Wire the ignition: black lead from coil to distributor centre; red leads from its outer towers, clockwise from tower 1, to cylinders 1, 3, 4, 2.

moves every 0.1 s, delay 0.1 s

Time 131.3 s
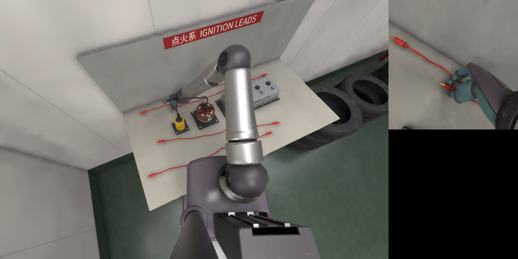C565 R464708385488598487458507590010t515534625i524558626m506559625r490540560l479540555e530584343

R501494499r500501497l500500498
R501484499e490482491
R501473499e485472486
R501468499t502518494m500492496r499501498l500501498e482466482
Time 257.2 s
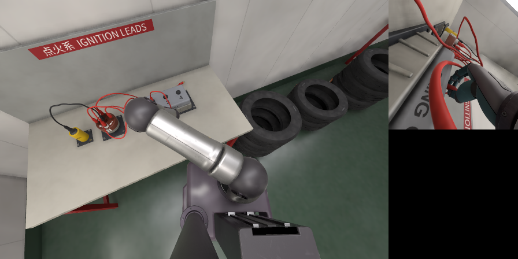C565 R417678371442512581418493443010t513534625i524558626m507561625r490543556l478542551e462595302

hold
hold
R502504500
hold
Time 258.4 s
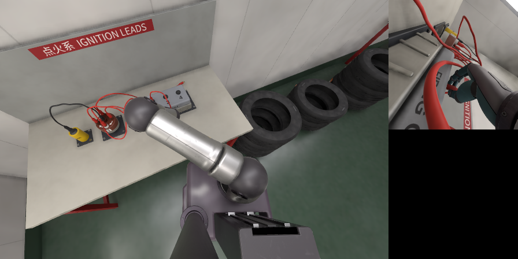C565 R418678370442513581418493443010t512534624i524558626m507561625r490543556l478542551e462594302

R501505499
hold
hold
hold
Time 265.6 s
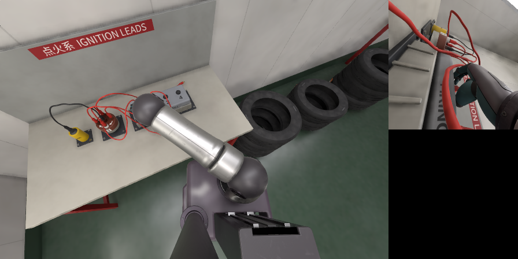C565 R417681370440517578421474445028t515525624i524568625m506568625r490540566l478540559e464597306

R501496500515500484500
R501496500512501487500
R501497500508501491500
hold
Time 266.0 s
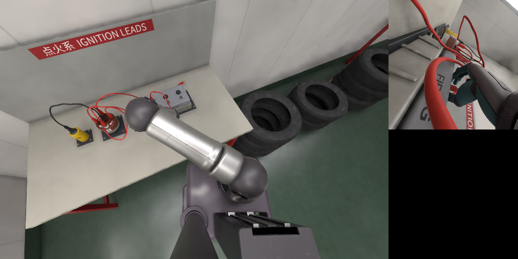C565 R417680370443514581418496443028t515525624i524568625m506568625r490540566l479539560e462594300

hold
hold
hold
R501499499500499500500t500504500i500495500m500495500
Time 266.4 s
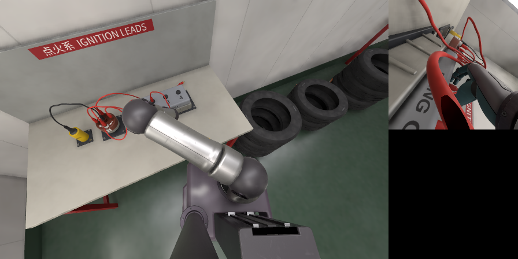C565 R417679371444514581418500443028t515525624i524568625m506568625r490540566l479539560e462594300

R501500498
Ri500495500m500495500
Rt500503500i500495500m500495500
Rt499503500i500495500m500495500
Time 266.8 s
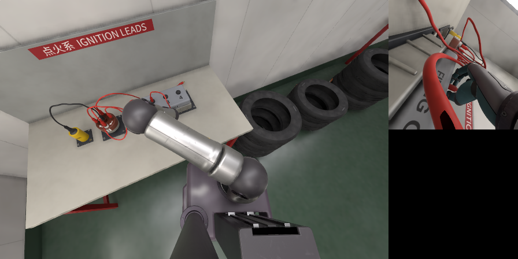C565 R417680370443514581418500442018t516530624i524562625m506562625r490540566l479539560e462594300

Rt499503500i500495500m500495500
Rt500504500i500494500m500501500
Rt500503499i499497499m500498499
Rt501510498i499494498m500494498r500501498l500501498
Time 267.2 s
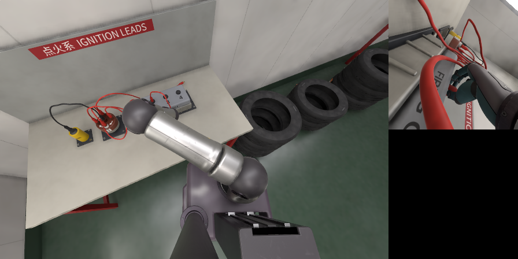C565 R417680370443514581418500442013t515531624i524559626m506560625r490540566l479539560e462594300

Rt502517495i498491497m499490497r500500497l500500497
Rt502518494i498490496m499490496r500500497l501500497
Rr500500497l501500498
Rr500500497l501501498
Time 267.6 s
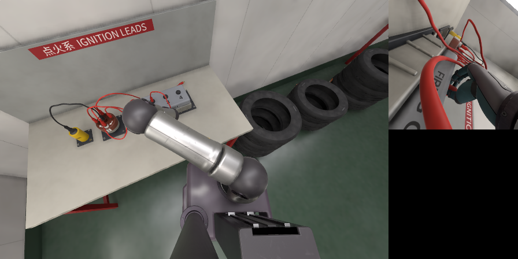C565 R417680370443514581418500442011t515533624i524558625m506558625r490540563l479539556e462594300

Rr500500497l500500498
Rt502523492i498487496m499488495r500500497l500500498
R501500500495500500500t505540479i496478490m499480489r500501498l500501498
R501502502491500501500t509553462i494470483m498472481r500501498
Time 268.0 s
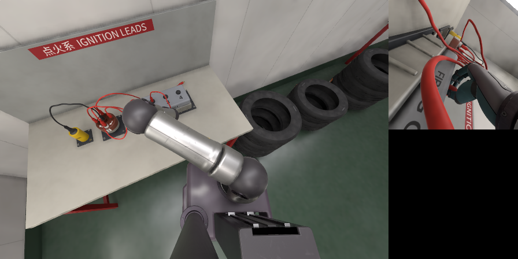C565 R417680370443515581418499442010t515533624i524558626m505557625r490540559l479540554e462594300

R501504502488500503500t510554461i494469483m499472481l500501498
R502506501489500506500r500501498
R503508500490500509500t510553461m498471481
R503511500492500510500t511554460i493468482m498470480l500501499
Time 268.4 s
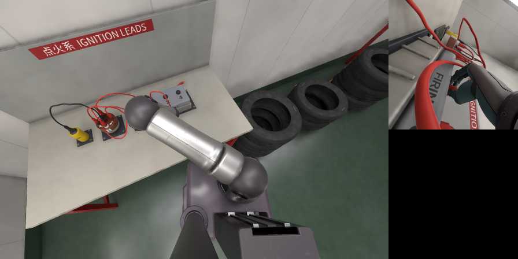C565 R417681371442521579419489443008t513534624i523557626m506558625r490541557l478541552e463594304

R503512500492500510500m498469480r499501499
R503513499493500509500
R503513499
R503511498
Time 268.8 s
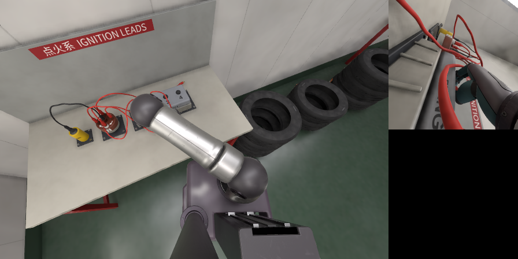C565 R417682371440520577421476444008t510535623i524556625m506559627r490542556l478542551e465598308

R503511498498500501500
hold
hold
hold
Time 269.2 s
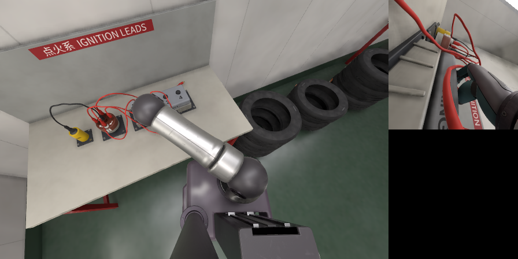C565 R416682371439519577421474444007t509535623i524555625m506559627r490542556l478542551e465599309

R502506499503501492500e494499490
R501502500508501486500
R501498499512501481500
R500496498514500481500
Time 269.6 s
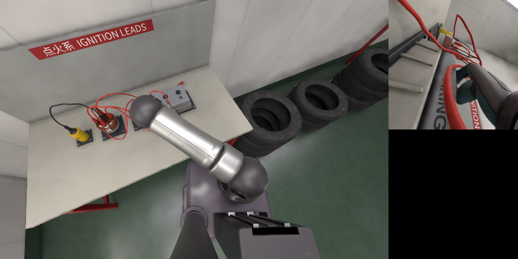C565 R416682371441520578419484443008t511534623i524556625m506558626r490542556l478542551e463596305

R500496499511500486500
R501495499
hold
Rt510556459i492468482m497469479r500501499
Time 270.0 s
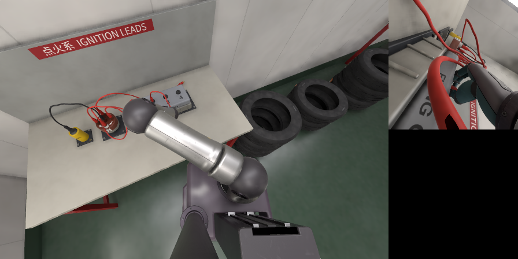C565 R417681371443520580418499442008t515533624i524557626m506557626r490542556l478542551e462593300

hold
hold
R501496499
R501495499
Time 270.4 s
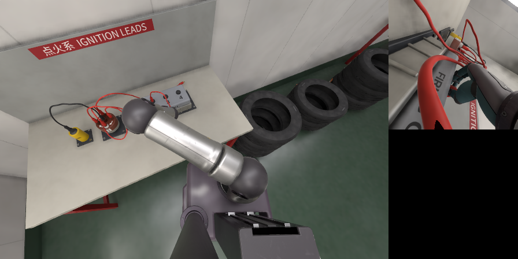C565 R417681370443520580418500442008t516533624i524557626m507557626r490543556l478542551e462593299

hold
hold
hold
hold
hold
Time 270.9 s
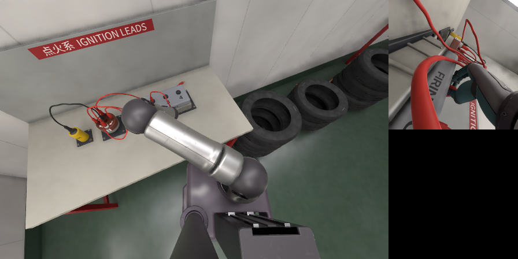C565 R417681370443520580418500442008t516533624i525557626m507556626r490543556l478542551e462593299

hold
Rt508553465i492470484m497472481r500500501
R501498499t503533484i496485493m498487491r500499504l500500502
R501498499500500500500t499503498i499504498m499505497r500498508l501497505
R501498498t498492500i501511499m500511499r500499506l501497507
R502497495t499490501i500511499m501511500
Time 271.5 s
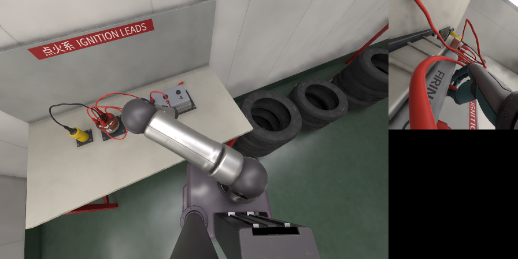C565 R417680371443519580418500442015t516532623i524562625m506562624r490541563l479539556e462592299

R506499491t498490501i499509500r500500502l500500504
R512497484t500496500i499502500m500503500r500500502l500500502
R519493475t500501500m500499500r500500502
R526487465t500502500m500499500
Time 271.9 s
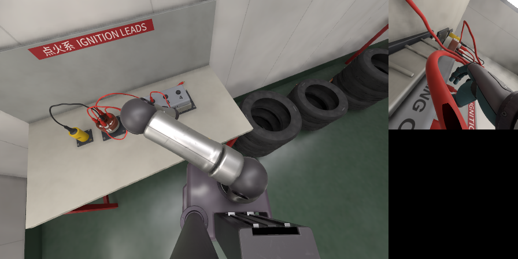C565 R419679367443520580418500442030t515524624i524569625m506569625r490541565l478539560e462591298

R531481458499500499500r500499501
R535474455497500498500
R536468456494499496500e509457474
R537465459491499494500
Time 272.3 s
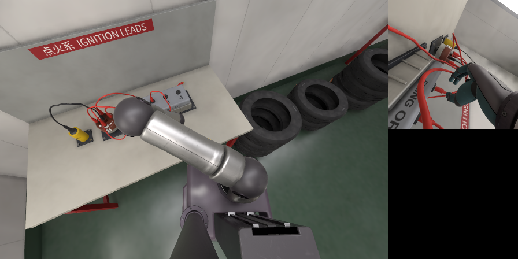C565 R429673355444523579418500442028t515526624i524569625m506568625r490540566l479539560e463581292

R536465463488498491500
R533468469485498489500
R530472474484498488500
R525479481485498490500
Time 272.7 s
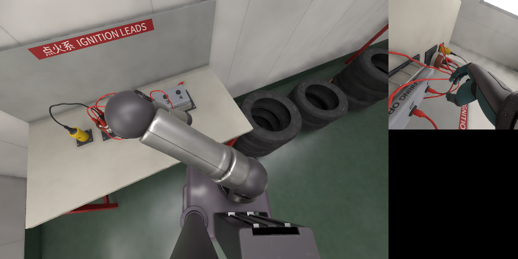C565 R438663345445538574420500440028t515526624i524569625m506568625r490540566l479539560e470565285

R519485486489498492500
R512491492493499495500
R507495495
hold
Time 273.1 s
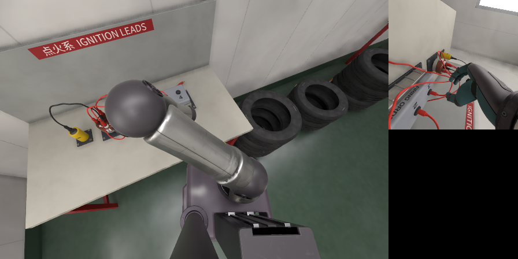C565 R443660341447549569421500439028t515526624i524569625m506568625r490540566l479539560e475557282

hold
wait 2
R503499499499499499500
R507499499497497497500
R513498498495494494500
